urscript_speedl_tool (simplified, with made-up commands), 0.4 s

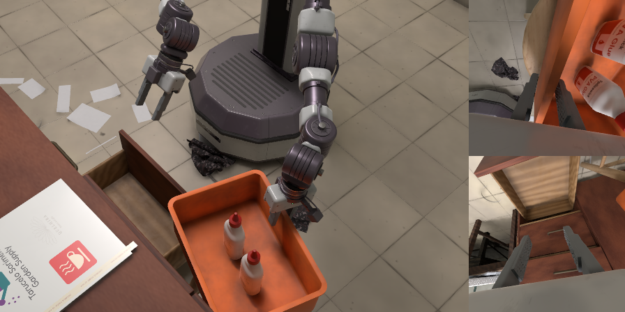R -195 1035 919, -41 83 -38, 68 0 -73, 60. L 149 1106 633, -12 99 -5, -91 -13 -40, 32. Camera 1636, 3 80 60, 100 -4 0

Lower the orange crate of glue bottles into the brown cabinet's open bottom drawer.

right: speedl(in_tool([0.000, 0.000, 0.000, 0.00, 0.00, 0.00]), a=5)
right: rq_move(108)
left: speedl(in_tool([0.001, 0.000, 0.020, 0.01, 0.00, 0.00]), a=5)
left: rq_move(255)
